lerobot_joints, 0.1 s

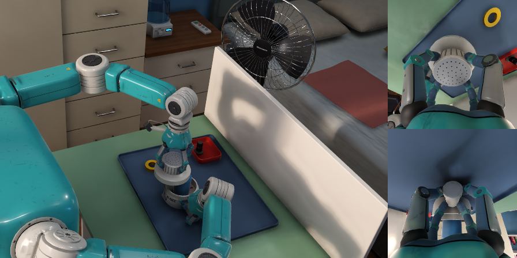R joints 67 39 -63 82 -89 62 99, 532 -77 831, 5 51 -86, -65 67 36, 32, tips 0 -23 123, 25 0 123, 0 22 122, -22 0 122. L joints 97 23 -71 68 -85 94 156, 508 17 965, -1 0 -100, -1 100 0, 62, tips 0 37 122, 38 0 123, 0 -38 123, -38 0 122. Torso joints 392. Base. Camera -166 -928 2002, 48 62 -62, 84 -53 12
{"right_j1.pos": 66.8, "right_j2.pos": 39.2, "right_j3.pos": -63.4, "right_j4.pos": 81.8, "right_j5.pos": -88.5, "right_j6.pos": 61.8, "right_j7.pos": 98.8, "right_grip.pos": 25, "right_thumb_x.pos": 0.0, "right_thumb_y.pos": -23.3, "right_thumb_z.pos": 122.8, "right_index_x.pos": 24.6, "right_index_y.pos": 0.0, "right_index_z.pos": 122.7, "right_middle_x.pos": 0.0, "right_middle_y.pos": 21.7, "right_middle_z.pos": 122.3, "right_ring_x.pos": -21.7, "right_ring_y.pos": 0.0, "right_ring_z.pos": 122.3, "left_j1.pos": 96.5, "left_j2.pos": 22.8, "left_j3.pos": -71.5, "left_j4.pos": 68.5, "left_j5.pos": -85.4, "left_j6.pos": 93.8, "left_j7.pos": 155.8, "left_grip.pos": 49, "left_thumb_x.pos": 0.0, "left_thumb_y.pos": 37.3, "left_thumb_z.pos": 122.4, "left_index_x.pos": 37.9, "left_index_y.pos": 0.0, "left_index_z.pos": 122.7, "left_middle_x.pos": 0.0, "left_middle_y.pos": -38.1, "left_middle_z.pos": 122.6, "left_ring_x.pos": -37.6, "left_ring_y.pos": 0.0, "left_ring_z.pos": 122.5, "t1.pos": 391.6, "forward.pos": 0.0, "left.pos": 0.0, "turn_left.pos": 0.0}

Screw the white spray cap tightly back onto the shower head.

{"right_j1.pos": 67.1, "right_j2.pos": 39.0, "right_j3.pos": -63.8, "right_j4.pos": 81.6, "right_j5.pos": -88.9, "right_j6.pos": 62.1, "right_j7.pos": 99.1, "right_grip.pos": 13, "right_thumb_x.pos": 0.0, "right_thumb_y.pos": -3.4, "right_thumb_z.pos": 112.9, "right_index_x.pos": -3.4, "right_index_y.pos": 0.0, "right_index_z.pos": 107.7, "right_middle_x.pos": 0.0, "right_middle_y.pos": -4.3, "right_middle_z.pos": 107.4, "right_ring_x.pos": 4.2, "right_ring_y.pos": 0.0, "right_ring_z.pos": 107.4, "left_j1.pos": 96.7, "left_j2.pos": 17.1, "left_j3.pos": -72.9, "left_j4.pos": 56.1, "left_j5.pos": -87.0, "left_j6.pos": 91.9, "left_j7.pos": 153.6, "left_grip.pos": 37, "left_thumb_x.pos": 0.0, "left_thumb_y.pos": 9.4, "left_thumb_z.pos": 111.9, "left_index_x.pos": -0.3, "left_index_y.pos": 0.0, "left_index_z.pos": 105.4, "left_middle_x.pos": 0.0, "left_middle_y.pos": 1.2, "left_middle_z.pos": 105.1, "left_ring_x.pos": 0.6, "left_ring_y.pos": 0.0, "left_ring_z.pos": 105.0, "t1.pos": 391.5, "forward.pos": 0.0, "left.pos": 0.0, "turn_left.pos": 0.0}
